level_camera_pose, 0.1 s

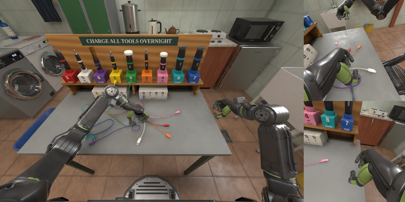R 338 443 345, -43 89 17, 28 -5 96, 17, tips 17 25 107, 17 69 107, 6 44 74, -10 40 66, -21 39 60. L -70 487 294, 12 88 -46, -98 4 -19, 17, tips 17 -25 106, 17 -69 108, 7 -44 74, -10 -40 66, -21 -39 59. Base. Head 0 46. Camera 557, 0 72 69, 100 0 0
R584611336457589517528495596017t500500500i500500500m500500500r500500500l500500500 L483622323512588454402504481017t500500500i500500500m500500500r500500500l500500500 B500500500 E500500

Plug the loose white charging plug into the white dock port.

Rm500500499l500500499 L484621322505588453400504497017 E499500
